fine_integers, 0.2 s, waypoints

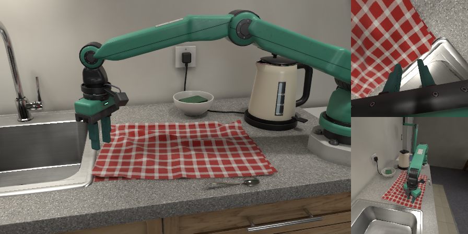R 513 419 66, 2 2 -100, -18 98 1, 34. Camera -6 842 400, 52 -76 -38, -83 -56 -1
51258,41864,6607,-2853,31055,241,3353

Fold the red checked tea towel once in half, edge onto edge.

47753,46106,6600,-1454,31355,-8,3353
